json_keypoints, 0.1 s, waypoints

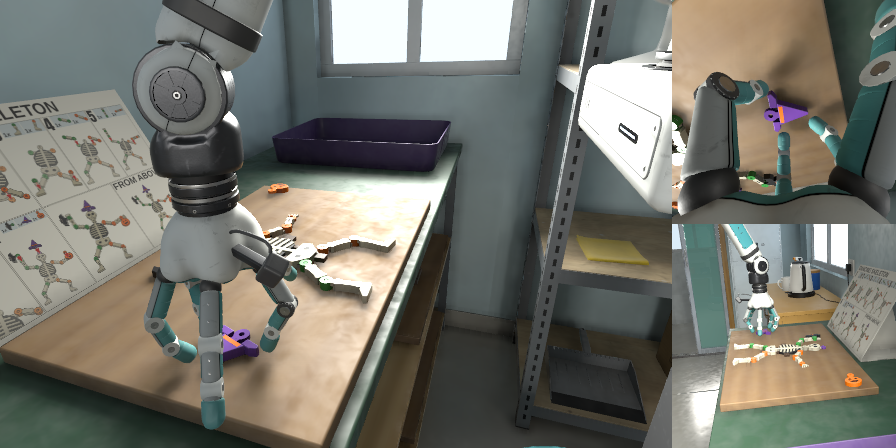R 510 233 45, 0 0 -100, 98 18 0, 68, tips 0 -42 146, 111 -36 130, 25 34 146, -25 34 146, -112 -36 129. Base. Camera 270 527 325, 33 -86 -39, -94 -35 -4
{"arm": {"points": [510.1, 233.1, 165.1, 466.8, 225.2, 45.0, 553.6, 241.1, 45.1], "thumb": [0.0, -41.9, 146.1], "index": [111.1, -36.2, 130.2], "middle": [25.1, 34.4, 146.2], "ring": [-24.5, 33.8, 146.2], "little": [-112.4, -36.4, 129.5]}, "base": [0.0, 0.0, 0.000]}

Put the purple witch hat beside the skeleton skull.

{"arm": {"points": [509.6, 234.1, 159.7, 468.6, 226.2, 39.5, 551.4, 241.7, 39.8], "thumb": [0.0, -39.9, 146.1], "index": [110.8, -35.7, 130.8], "middle": [24.0, 32.5, 146.2], "ring": [-23.6, 31.8, 146.2], "little": [-111.2, -35.9, 131.0]}, "base": [-0.3, 0.0, 0.000]}
